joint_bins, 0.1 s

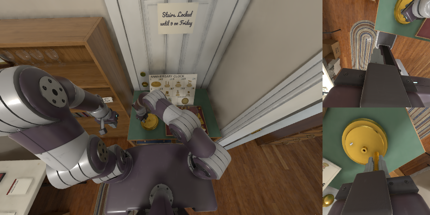R joints -42 65 18 65 -2 33 166, 422 117 82, 0 0 -100, -84 54 0, 17. L joints 19 -3 16 139 2 28 -21, 275 244 324, 1 0 -100, 1 -100 0, 0. Torso joints 916. Base. Camera 18 -25 900, 54 -1 -84, -3 -100 -1

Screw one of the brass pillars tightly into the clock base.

128 128 128 128 128 128 128 72 128 128 128 128 128 128 128 0 128 128 128 128
